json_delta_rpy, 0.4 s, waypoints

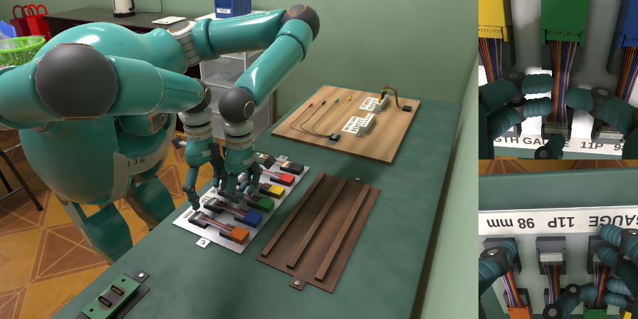R 342 -8 28, 9 -3 -100, -7 100 -4, 76, tips 0 -47 146, 12 46 147, -12 45 146. L 405 44 11, 0 4 -100, 7 -100 -4, 8, tips 0 13 129, 12 -12 130, -12 -12 131. Base. Camera 804 -480 532, -52 67 -54, 81 59 -4

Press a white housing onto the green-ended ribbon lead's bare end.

{"right": {"position": {"x": -1.5, "y": 0.4, "z": 0.0}, "rotation": {"roll": 0.0, "pitch": -1.7, "yaw": -3.1}, "grip": 0.64, "thumb": {"thumb_x": 0.0, "thumb_y": 0.2, "thumb_z": 0.0}, "index": {"index_x": 0.0, "index_y": -0.1, "index_z": 0.1}, "middle": {"middle_x": 0.0, "middle_y": 8.9, "middle_z": 0.1}}, "left": {"position": {"x": 0.0, "y": 0.0, "z": -1.0}, "rotation": {"roll": 0.0, "pitch": 0.3, "yaw": 0.0}, "grip": 0.00, "thumb": {"thumb_x": 0.0, "thumb_y": -2.0, "thumb_z": 0.0}, "index": {"index_x": 0.0, "index_y": 1.9, "index_z": -1.0}, "middle": {"middle_x": 0.0, "middle_y": 4.1, "middle_z": -2.6}}}
